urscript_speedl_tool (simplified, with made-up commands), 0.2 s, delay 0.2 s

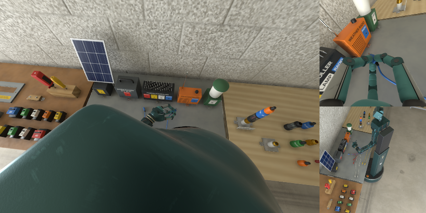R 86 708 309, 82 42 37, -3 69 -72, 5, tips 0 -9 150, 11 6 150, -9 5 151. Base. Head 41 64. Camera 786, 0 90 44, 100 0 0

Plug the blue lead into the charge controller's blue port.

speedl(in_tool([-0.051, -0.038, -0.002, 0.48, 0.15, -0.97]), a=5)
rq_move(232)
set_thumb([0.000, 0.000, 0.000])
set_index([0.000, 0.000, 0.000])
set_middle([0.000, 0.000, 0.000])
set_base([0.000, 0.000, 0.00])
set_head([0.00, 0.00])
